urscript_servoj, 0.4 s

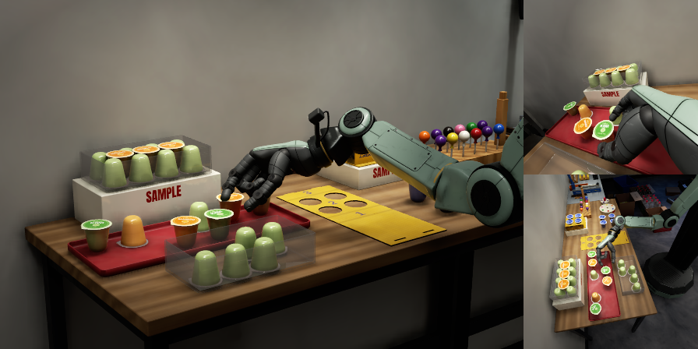R joints 26 26 77 48 -63 8, 767 -120 84, 33 72 -61, 92 -40 2, 32, tips 19 21 149, 20 92 150, 8 52 90, -14 48 79. Torso joints 624. Camera 9 1258 588, 44 -85 -28, -89 -46 -1
servoj([0.4616, 0.4521, 1.3388, 0.8367, -1.0914, 0.1465])
rq_move(185)
set_thumb([0.019, 0.021, 0.149])
set_index([0.020, 0.092, 0.150])
set_middle([0.008, 0.052, 0.090])
set_ring([-0.014, 0.048, 0.079])
set_torso([0.624])

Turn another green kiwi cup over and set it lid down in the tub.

servoj([0.4682, 0.4354, 1.2831, 0.8501, -0.9743, 0.1761])
